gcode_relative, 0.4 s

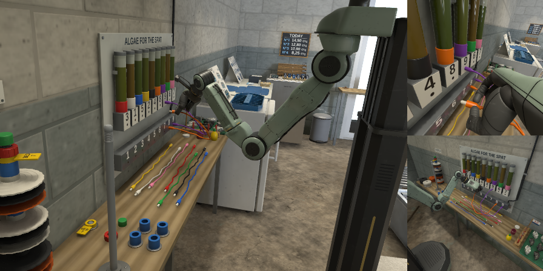R 691 -224 1019, 49 2 -87, 16 -99 6, 1, tips 22 40 128, 25 67 131, 8 54 76, -14 52 68. Camera 252 1183 1400, 20 -93 -31, -97 -23 5

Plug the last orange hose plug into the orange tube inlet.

G91 G1 X21.0 Y-32.5 Z14.4 A0.4 B1.0 C-11.2 S0.0
